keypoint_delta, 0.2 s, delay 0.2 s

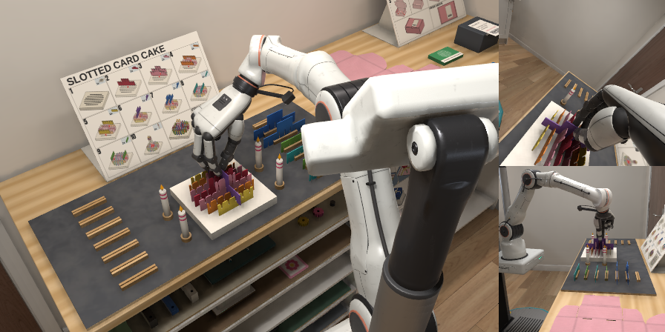R -107 789 907, -10 99 -7, -81 -13 -57, 0, tips 22 57 176, 34 76 178, 9 78 178, -14 60 79, -31 60 72. Base. Camera 914, -3 66 75, 100 4 0

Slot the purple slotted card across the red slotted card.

R501491503511501507491498495t500492500i500508500m500507500r500499502l500499502 B500500500
